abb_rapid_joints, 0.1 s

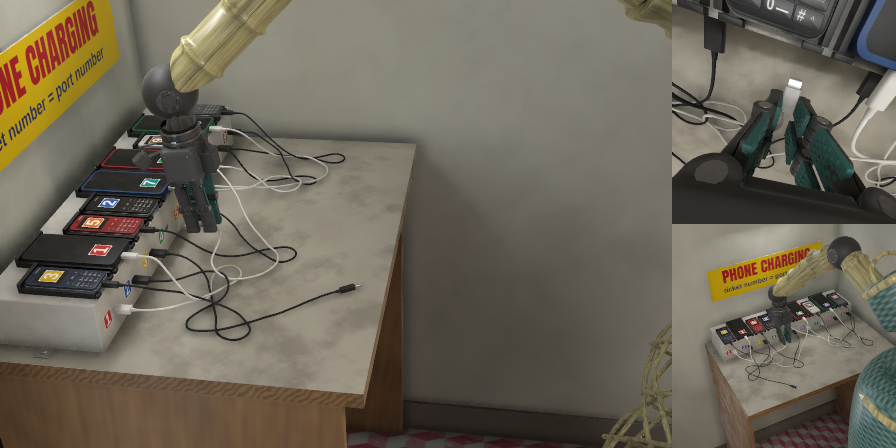R joints 120 11 3 72 -10 -53 17, 889 -334 63, -10 1 -100, -32 -95 2, 15. Torso joints 637. Base. Camera 825 929 802, -11 -85 -52, -99 15 -4
MoveAbsJ [120.1,11.3,2.7,72.3,-10.3,-53.5,17.2], vmax, fine, tool0;
g_MoveTo 14.7;
Set_torso [636.5];
Set_base [0.0,0.0,0.0];

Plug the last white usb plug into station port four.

MoveAbsJ [118.2,11.7,3.3,69.2,-10.0,-55.0,16.5], vmax, fine, tool0;
g_MoveTo 7.4;
